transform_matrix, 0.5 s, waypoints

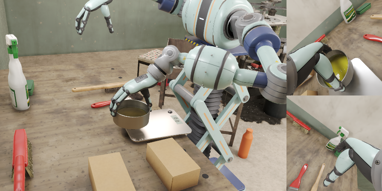R 599 23 282, 0 0 -100, 100 0 0, 96, tips 15 -12 123, 21 106 124, 4 106 125, -13 107 122. L 549 285 82, 6 0 -100, -99 13 -6, 96, tips 15 14 121, 22 -112 119, 4 -112 124, -13 -111 120. Camera 858 1012 532, -39 -81 -45, -91 40 7
right matrix: 0.001 1.000 -0.001 0.599 1.000 -0.001 -0.002 0.023 -0.002 -0.001 -1.000 0.282; gripper: 0.096; thumb: 0.015 -0.012 0.123; index: 0.021 0.106 0.124; middle: 0.004 0.106 0.125; ring: -0.013 0.107 0.122
left matrix: -0.132 -0.989 0.061 0.549 -0.991 0.133 0.002 0.285 -0.010 -0.061 -0.998 0.082; gripper: 0.096; thumb: 0.015 0.014 0.121; index: 0.022 -0.112 0.119; middle: 0.004 -0.112 0.124; ring: -0.013 -0.111 0.120

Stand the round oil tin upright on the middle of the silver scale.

right matrix: 0.001 1.000 0.000 0.598 1.000 -0.001 -0.001 0.023 -0.001 0.000 -1.000 0.282
left matrix: -0.251 -0.967 0.053 0.463 -0.968 0.250 -0.012 0.284 -0.002 -0.054 -0.999 0.073; thumb: 0.010 -0.006 0.124; index: 0.020 -0.101 0.123; middle: 0.005 -0.095 0.126; ring: -0.010 -0.099 0.123
